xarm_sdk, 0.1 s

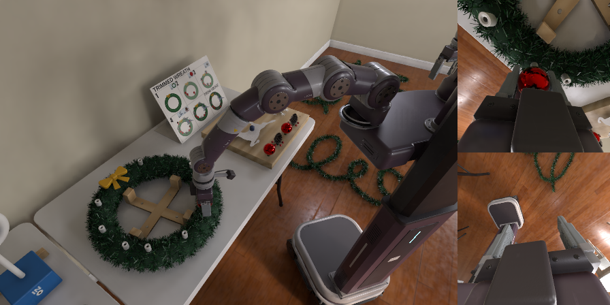R 315 -439 1066, 0 0 -100, 0 -100 0, 94. L 59 696 867, -1 0 -100, 98 -18 -1, 56. Base. Camera -489 774 1652, 69 -20 -70, -27 -96 0
right.set_servo_cartesian([315.0, -439.2, 1066.4, -180.0, 0.1, 0.0])
right.set_gripper_position(850)
left.set_servo_cartesian([58.7, 695.9, 867.0, -179.6, 0.2, 79.8])
left.set_gripper_position(506)
base.move(0.0, 0.0, 0.0)

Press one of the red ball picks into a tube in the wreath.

right.set_servo_cartesian([315.0, -438.8, 1066.5, -180.0, 0.1, 0.0])
left.set_servo_cartesian([58.7, 695.4, 865.0, -179.7, 0.4, 79.9])
left.set_gripper_position(624)
